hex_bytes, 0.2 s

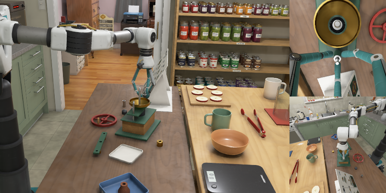R 15 548 1411, 0 100 0, -65 0 76, 22, tips 0 -19 198, 15 8 198, -14 8 198. Base. Camera 700, 1 37 93, 100 -3 0

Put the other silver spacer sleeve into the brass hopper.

7F67FC804800800800D798007E380D82381880D7F080A806800800800
